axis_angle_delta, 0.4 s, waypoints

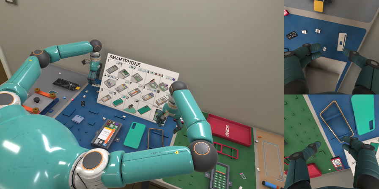R 498 -306 128, 1 2 -100, 11 99 2, 56, tips 0 -37 145, 12 36 147, -12 36 147. L 623 256 60, -10 -1 -99, 94 32 -10, 52, tips 0 36 136, 12 -33 134, -12 -32 134. Base. Camera -165 -487 881, 68 35 -65, 52 -85 9

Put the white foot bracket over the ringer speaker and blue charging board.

right position: 0.0 0.0 0.1; rotation: 0.16 -0.99 -0.06 0.1; gripper: 5.6; thumb: 0.0 0.0 0.0; index: 0.0 0.0 0.0; middle: 0.0 0.0 0.0
left position: 2.8 0.9 -2.1; rotation: 0.29 -0.96 -0.01 5.3; gripper: 3.3; thumb: 0.0 -0.9 -0.7; index: 0.0 1.1 -0.4; middle: 0.0 1.0 -0.4
